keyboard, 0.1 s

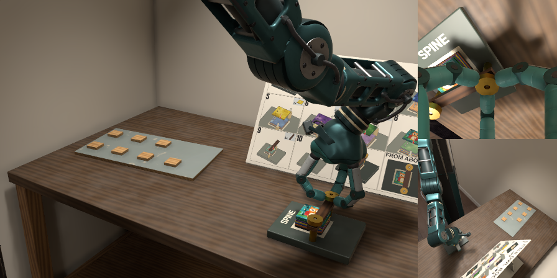R 240 429 721, -1 100 -3, 100 1 -7, 21, tips 0 -19 136, 16 9 136, -16 9 136. Base. Camera 1330, 1 39 92, 100 -2 0

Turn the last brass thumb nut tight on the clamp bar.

> e11 x15
